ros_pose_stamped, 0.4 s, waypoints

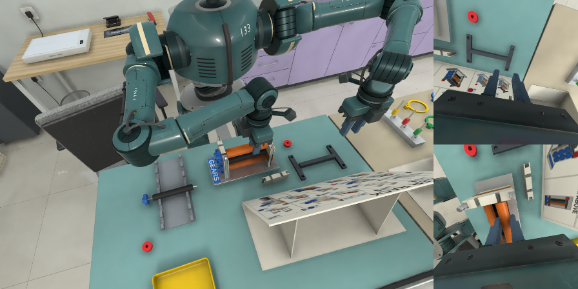R 342 7 118, 0 -1 -100, 100 -7 0, 19. L 410 280 152, 0 0 -100, 7 100 0, 28. Base. Camera 690 -193 661, -59 14 -80, 32 95 -7
right_pose: {position: {x: 0.3419, y: 0.0066, z: 0.1181}, orientation: {x: 0.730, y: 0.683, z: -0.001, w: 0.004}}
right_gripper: {position: 0.0188}
left_pose: {position: {x: 0.4099, y: 0.2804, z: 0.1521}, orientation: {x: 0.034, y: 0.999, z: 0.001, w: 0.002}}
left_gripper: {position: 0.0284}
base: {forward: 0.0000, left: 0.0000, turn_left: 0.000}

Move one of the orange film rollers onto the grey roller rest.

right_pose: {position: {x: 0.3442, y: -0.0006, z: 0.1806}, orientation: {x: 0.730, y: 0.683, z: -0.001, w: 0.004}}
right_gripper: {position: 0.0148}
left_pose: {position: {x: 0.4099, y: 0.2803, z: 0.1522}, orientation: {x: 0.034, y: 0.999, z: 0.001, w: 0.001}}
base: {forward: -0.0002, left: 0.0002, turn_left: 0.000}
